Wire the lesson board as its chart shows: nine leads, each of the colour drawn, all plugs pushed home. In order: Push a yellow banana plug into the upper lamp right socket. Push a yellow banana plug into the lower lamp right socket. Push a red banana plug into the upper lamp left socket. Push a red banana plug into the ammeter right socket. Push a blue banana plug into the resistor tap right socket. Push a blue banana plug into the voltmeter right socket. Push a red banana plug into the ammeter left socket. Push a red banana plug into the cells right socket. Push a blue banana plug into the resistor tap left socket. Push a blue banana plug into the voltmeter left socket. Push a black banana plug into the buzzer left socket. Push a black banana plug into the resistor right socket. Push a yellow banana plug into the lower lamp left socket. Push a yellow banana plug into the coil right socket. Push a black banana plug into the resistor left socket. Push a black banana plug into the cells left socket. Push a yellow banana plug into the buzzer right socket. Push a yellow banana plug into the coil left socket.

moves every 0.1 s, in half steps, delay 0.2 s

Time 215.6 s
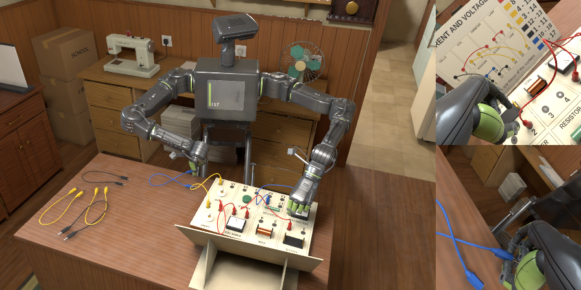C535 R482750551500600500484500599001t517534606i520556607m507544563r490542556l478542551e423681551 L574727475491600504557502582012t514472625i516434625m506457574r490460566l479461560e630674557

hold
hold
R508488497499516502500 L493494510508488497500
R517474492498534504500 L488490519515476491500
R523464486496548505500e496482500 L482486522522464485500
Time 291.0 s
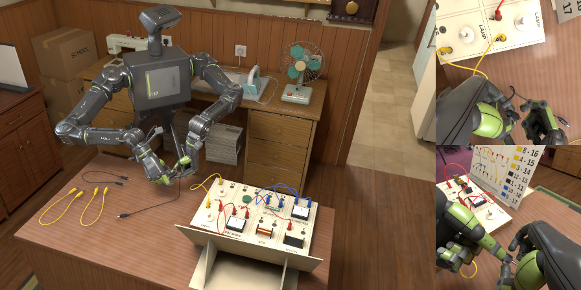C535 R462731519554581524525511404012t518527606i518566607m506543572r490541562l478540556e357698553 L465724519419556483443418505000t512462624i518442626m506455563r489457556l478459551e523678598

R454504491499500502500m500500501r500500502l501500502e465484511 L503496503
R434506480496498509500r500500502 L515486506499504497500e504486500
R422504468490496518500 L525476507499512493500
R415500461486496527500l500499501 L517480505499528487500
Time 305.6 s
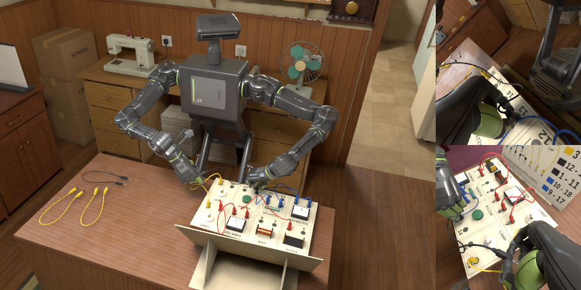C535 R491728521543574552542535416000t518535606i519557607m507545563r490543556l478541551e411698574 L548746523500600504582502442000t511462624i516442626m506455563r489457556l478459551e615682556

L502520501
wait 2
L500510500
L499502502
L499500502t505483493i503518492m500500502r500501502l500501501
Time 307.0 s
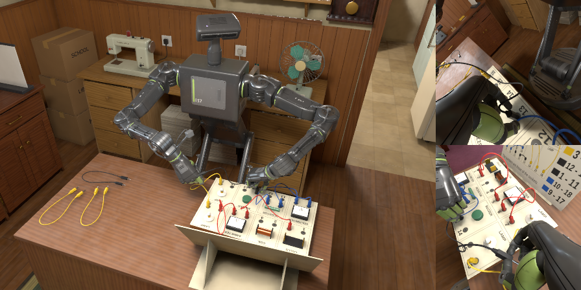C535 R491729521543574552542535416001t518535606i519557607m507545563r490543556l478541551e410698574 L548745523501600504582501442012t515472624i515434625m507456572r490459563l479461558e615681556

L484404502490516498500m500500501
L470428504483536495500
L456460507475552491500e466488457
L452476505470558494500
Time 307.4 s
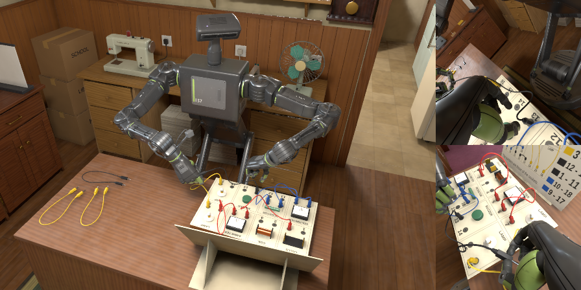C535 R491728521543574552542535416001t518535606i519557607m507545563r490543556l478541551e410698574 L546727523502600498576497435012t515473624i515434625m506457575r490459566l478461560e614677554

L452476505469560497500
L453476508470560500500
L456478507469560502500
L458478506469560506500
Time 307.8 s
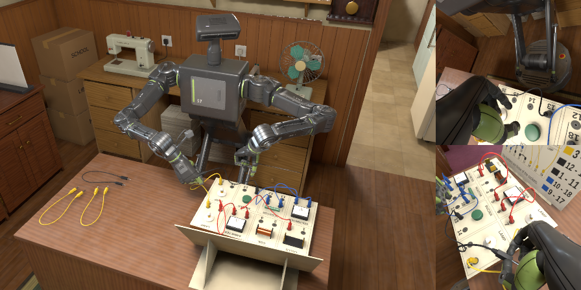C535 R491729521543574552542535416001t518535606i519557607m507545563r490543556l478541551e410698574 L535721523500597474540476412012t515473624i515434625m506457575r490459566l478461560e606676545

L458478506471560511500
L459480504474560515500
L458480501475560517500
L458480501475560522500e494496498
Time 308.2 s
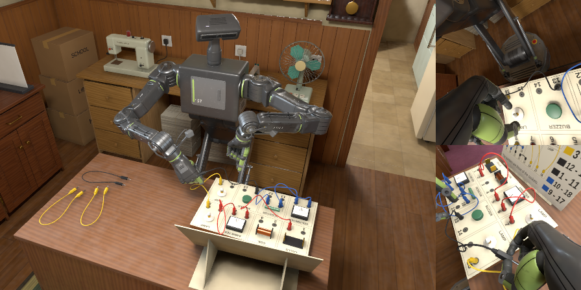C535 R491729521543574552542535416001t518535606i519557607m507545563r490543556l478541551e410698574 L526717523478588457500456410012t515473624i515434625m506457575r490459566l478461560e601675541

L458480501477560523500e500494500
L459480500481560524500
L460482498484558528500
R499496502 L461486498488554528500
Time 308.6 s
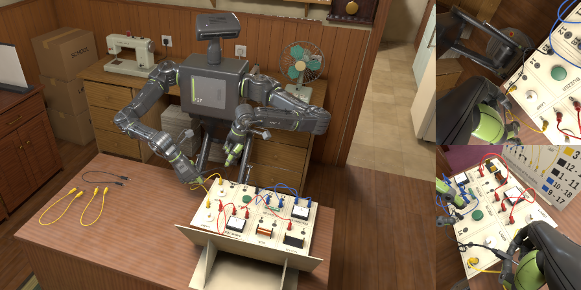C535 R491729521543574552542535416001t518535606i519557607m507545563r490543556l478541551e410698574 L515712522446574460470439427012t515473624i515434625m506457575r490459566l478461560e601675541

Rt500510496i503488492 L465496500490546522500
L472516505494528515500
L480532511498512506500
L491524511
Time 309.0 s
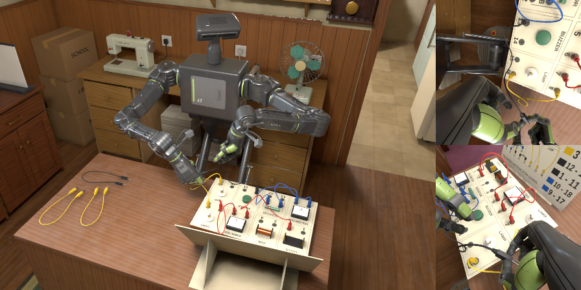C535 R491728521543574552542535416001t518535606i519557607m507545563r490543556l478541551e410698574 L506710522422559480458427446012t515473624i515434625m506457575r490459566l478461560e600678541

hold
hold
hold
L499508508493500512500
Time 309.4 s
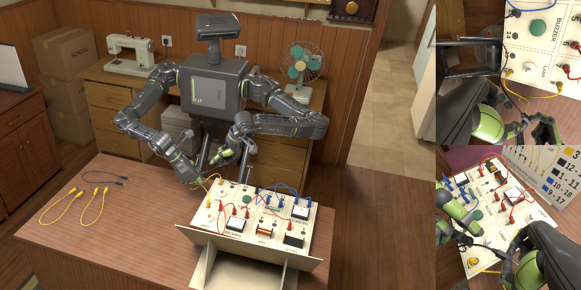C535 R491728521543574552542535416001t518535606i519557607m507545563r490543556l478541551e410698574 L505715524421558482458426448012t515473624i515434625m506457575r490459566l478461560e600680540

L495520515485500524500
L490526518482500527500
L482526512483502525500
L468526499491502516500
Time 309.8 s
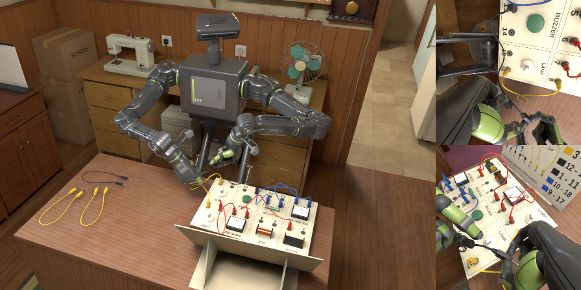C535 R491728521543574552542535416001t518535606i519557607m507545563r490543556l478541551e410698574 L504717525415547478467418453012t515473624i515434625m506457575r490459566l478461560e606682546

L458524486
L463520480
L478514482
L491506492
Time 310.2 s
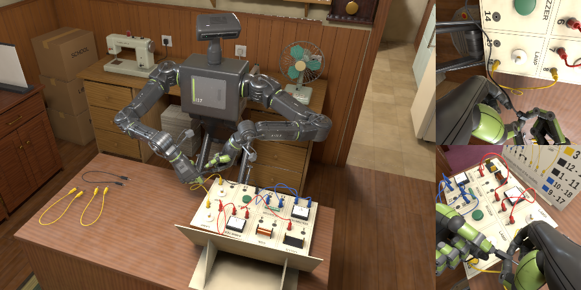C535 R491728521543574552541535416001t518535606i519557607m507545563r490543556l478541551e410698574 L496723524410538476474413458012t515473624i515434625m506457575r490459566l478461560e602687544

hold
hold
Lt500495500i500504500
hold
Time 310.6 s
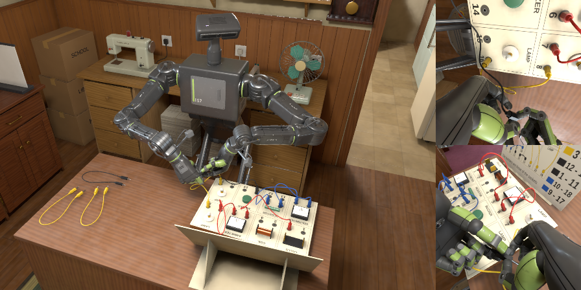C535 R491728521543574552541535416001t518535606i519557607m507545563r490543556l478541551e410698574 L495724522410538476474413458012t515473624i515434625m506457575r490459566l478461560e601688543

Lt500495500i500504500
Lt500495500i500505500
Lt500495500
Lt500495500i501505500
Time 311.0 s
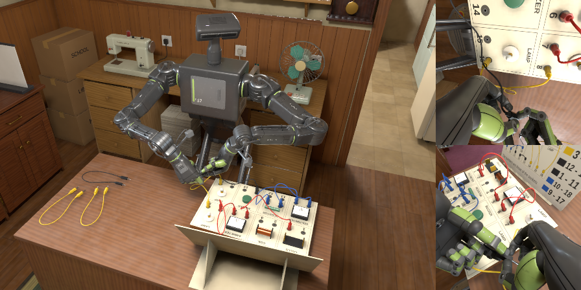C535 R491728521543574552542535416001t518535606i519557607m507545563r490543556l478541551e410698574 L495724521411538476474413458005t515467624i515438625m506457575r490459566l478461560e601688543

L499498502t500498500i500501500
Lt501489497i502510497m500500498r500500499l501500499
Lt502480493i503519493m500500497r500500497l501500497
Lt502475490i504524490m500500497
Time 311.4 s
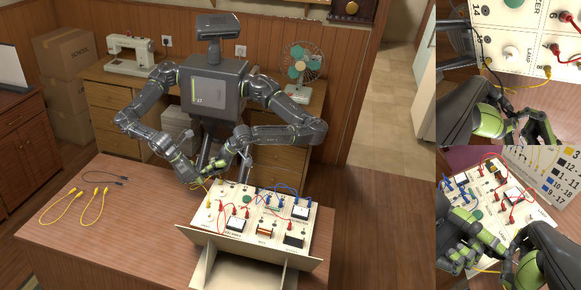C535 R491728521543574552542535416001t518535606i519557607m507545563r490543556l478541551e410698574 L495724521410538476474413458001t515465625i516441626m506456574r490459566l478461560e601688543

Lm500500497r500500497l501500497
Lm500500497r500500497
Lt503476490m500500497l501500498
Lm500500497r500500497l500500498
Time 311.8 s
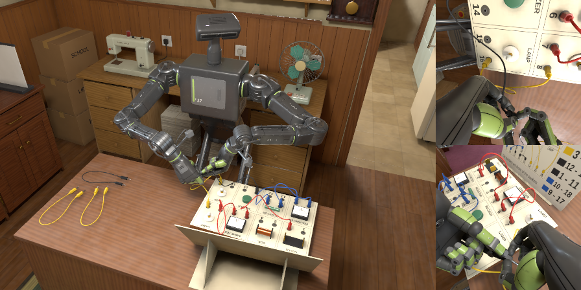C535 R491729521543574552541535416001t518535607i519557607m507545563r490543556l478541551e410698574 L495724522410538476474413458000t515463625i518442626m506456570r490460562l479461556e601688543

hold
Rt500511494i503489492 Lm500500497r500499497l500500498
hold
Lm500500497r500499498l500499498
hold
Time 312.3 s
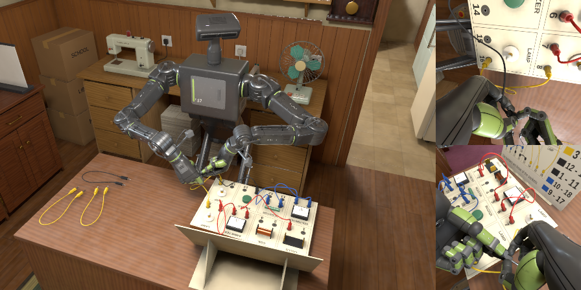C535 R491729521543574552541535416001t518535607i519557607m507545563r490543556l478541551e411698574 L495724521410538476474413458000t515463624i518442626m507456566r490459558l479461553e601688543

Rt500508496i502491494
Rt500503499i501497499 Lm500499499r499499499l500499499
Rt500499500i500501500
Rt500497500i499503500
Rt500495500i499505500
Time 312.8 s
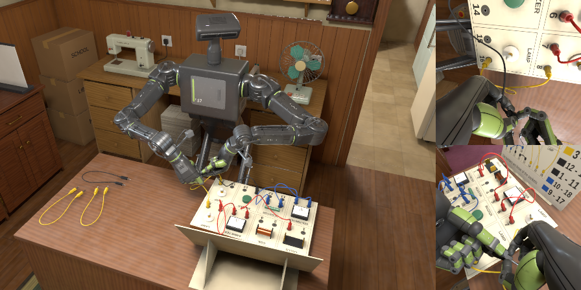C535 R491728521543574552541535416001t518535607i519557607m507545563r490543556l478541551e410698574 L495724521411538476474413458000t515463624i518442626m507456563r490458556l478459551e601688543

Rt500492501i499509500m500499505r500498503l500500503
Rt499496500i499506500m500498507r500497504l500499503
Rm500499507r500498506l501498506
Rm500500506l500499504
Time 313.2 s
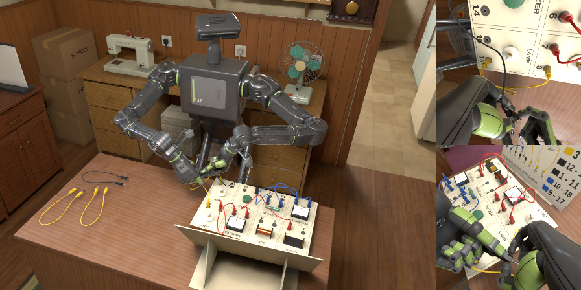C535 R491728521543574552542535416011t518528608i518565607m507544566r490542558l478541552e410698574 L495724521411538476474413458000t513462624i518442626m507455563r490458556l478459551e601688543

Rt500500499l500500503
R496498500m500501503r500500502l500500502
R477498492i500500501r500500502
R452498486500502500500r500500502 L503496503
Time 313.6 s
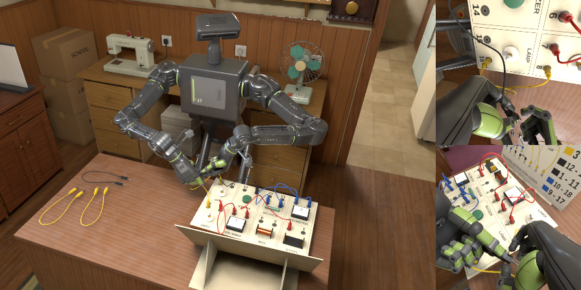C535 R491728521543574552542535416012t517528607i517566607m507543573r490540563l478540557e410698574 L495724521411538476474413458000t512462624i518442626m507455563r490458556l478459551e601688543

R430502489498514506500r500500502l501500501 L521490507501496498500
R416506498494528508500 L541484511502490494500
R407506512490542513500 L550484511506476485500
R401508522488554519500 L552488505513462475500
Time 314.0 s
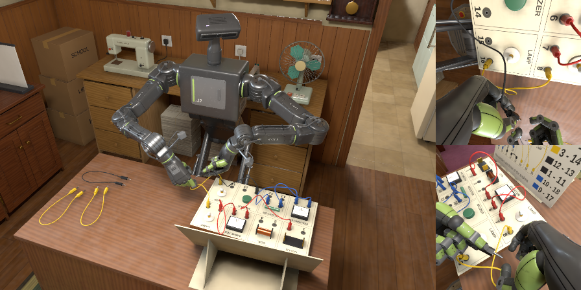C535 R480729518544576547534535413012t517528606i517566608m507544574r490540565l478539559e403698579 L498723522412539474474413457000t512462624i518442626m507455563r490458556l478459551e605686546

R398508528488560519500e423484576 L557492503518452469500e504472495
R398506528491560520500 L563492501521448468500
R399500526494560524500 L564490497524446469500
R402498525496562524500 L565490496528444471500
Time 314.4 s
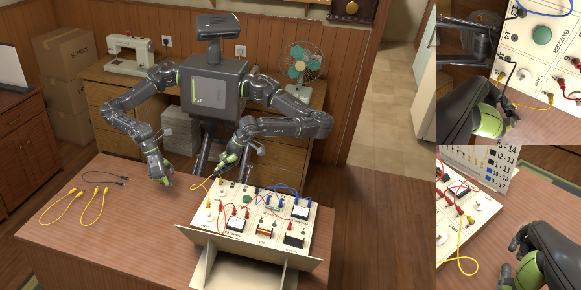C535 R458732521548585521491528404012t517528606i517566608m507544574r490540566l479539559e386695596 L512722522432558455474424441000t512462624i518442626m507455563r490458556l478459551e607680546

R402498525499562523500 L567490496531444474500
R402500525501562522500 L567492496532446477500
R403500523505562524500 L566494494535446480500
R404504521509562524500e494486504 L567498492538444484500
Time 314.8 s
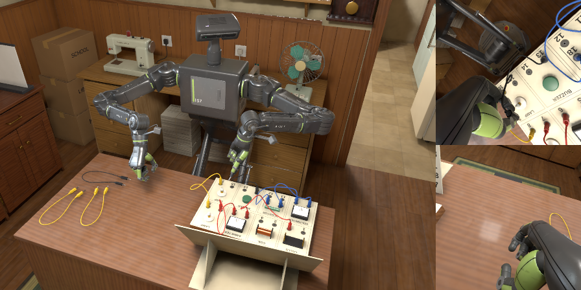C535 R435732526537593498445520419012t517528606i517566608m507544574r490540566l479539559e379692605 L528721521466579449491443418000t512462624i518442626m507455563r490458556l478459551e608677547

R404510521510562522500 L568500490538446488500
R402520521513562521500 L569500491538446493500
R402530521517562521500 L571500492538446497500
R404536519518560519500 L571500492539446502500
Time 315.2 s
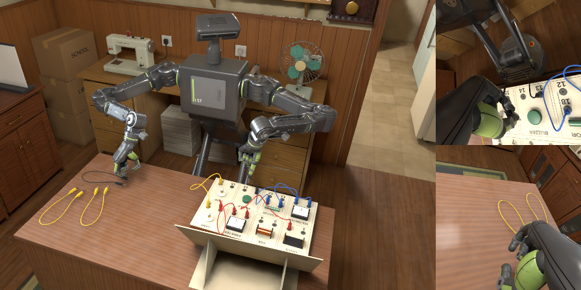C535 R413734530518598490412511455012t517528606i517566608m507544574r490540566l479539559e379691606 L544722520494594466523469408000t512462624i518442626m507455563r490458556l478459551e611677551

R414542517517554516500 L567510492536450503500
R428546515514546513500e512510481 L558526492531456503500
R457546509509528508500 L537548496519474502500
R482542505503512503500 L513564501504490500500
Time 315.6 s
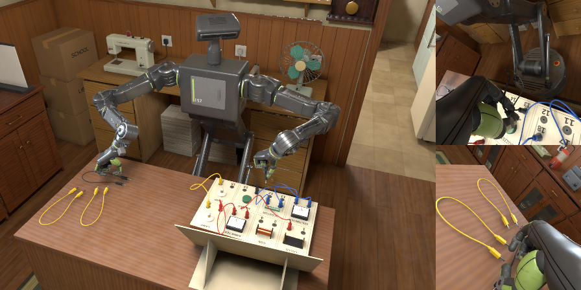C535 R392743534502600497400502497012t517528606i517566608m507544574r490540566l479539559e381693603 L559724518500600494558495419000t512462624i518442626m507455563r490458556l478459551e616677557

R497526503 L499558502
R498508504 L499540502
L499520502
hold
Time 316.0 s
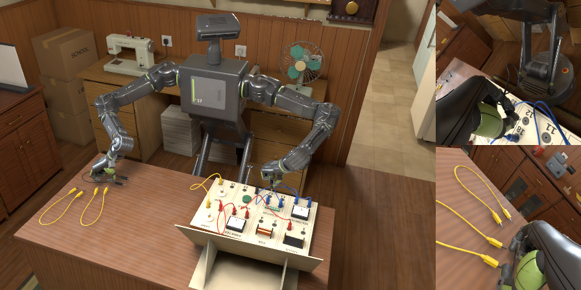C535 R388750534500600500400500506012t517528606i517566608m507544574r490540566l479539559e382696603 L562736518500600500565500424000t512462624i518442626m507455563r490458556l478459551e616680557

hold
hold
hold
L500502500510500502500
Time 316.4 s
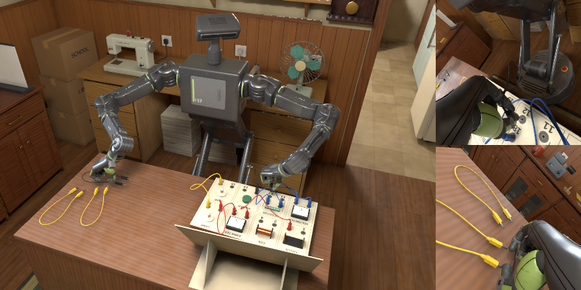C535 R388750534500600500400500506012t517528606i517566608m507544574r490540566l479539559e382696603 L562738518500600499565499424000t512462624i518442626m507455563r490458556l478459551e616680557

L499506497518500504500
L499506497513500501500e485502480
L500504500
L498502504
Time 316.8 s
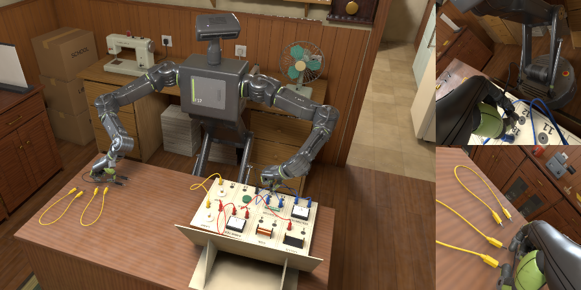C535 R388750534500600500400500506012t517528606i517566608m507544574r490540566l479539559e382696603 L562739518499600508565507424000t512462624i518442626m507455563r490458556l478459551e614681554

R501498503500500500500 L498504506
R499498502 L497504503
L495504502
L497506503
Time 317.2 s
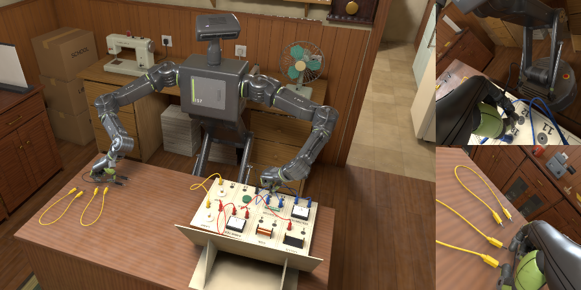C535 R388750534500600500400500506012t517528606i517566608m507544574r490540566l479539559e382696603 L562741518499600508565507424000t512462624i518442626m507455563r490458556l478459551e614681554

L499508502
hold
hold
hold
